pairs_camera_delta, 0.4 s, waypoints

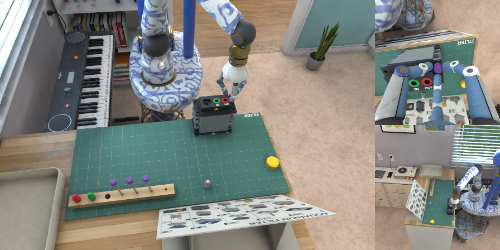R 161 -114 967, -1 61 79, 86 41 -30, 24, tips 0 -20 146, 17 10 146, -17 10 146. Base. Camera 873, 2 -59 -81

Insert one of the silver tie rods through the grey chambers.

position x=+1 y=-7 z=-9 grip=+11 thumb thumb_x=+0 thumb_y=-5 thumb_z=+1 index index_x=+4 index_y=+2 index_z=+1 middle middle_x=-7 middle_y=+4 middle_z=+0 | base forward=+0 left=+0 turn_left=+0.0
